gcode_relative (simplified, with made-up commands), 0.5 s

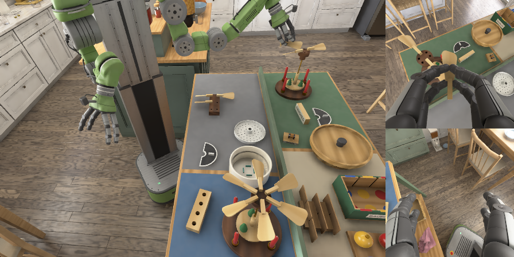R 391 -299 276, 31 -53 -79, -86 -50 0, 126, tips 18 -74 147, 18 74 147, -18 74 147, -18 -74 147. L 344 695 333, 54 26 -80, 44 -90 1, 0, tips 18 5 146, 18 -8 146, -18 -10 147, -18 12 147. Base. Camera 1064 -222 839, -64 29 -71, 49 87 -8

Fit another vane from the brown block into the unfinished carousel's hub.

T1 G91 G1 X0.1 Y0.3 Z0.0
T2 G91 G1 X59.5 Y93.3 Z3.8 A2.5 B-4.1 C-9.8 S0.3
